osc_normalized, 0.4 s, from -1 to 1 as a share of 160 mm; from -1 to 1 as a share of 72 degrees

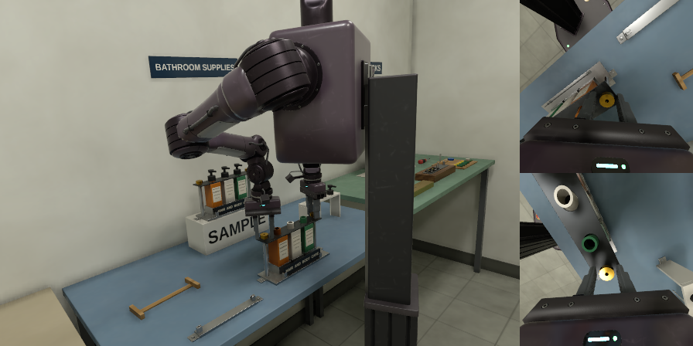R 177 -369 153, 0 1 -100, 71 -71 -1, 36. L 277 -142 154, 0 0 -100, 91 42 0, 36. Base. Camera -142 786 589, 40 -89 -22, -91 -40 -7

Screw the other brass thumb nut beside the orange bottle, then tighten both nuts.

[0.001, -0.001, 0.003, 0.001, -0.005, 0.342, 0.34, 0.000, 0.000, 0.000, 0.001, 0.000, 0.341, 0.34, 0.000, 0.000, 0.000]
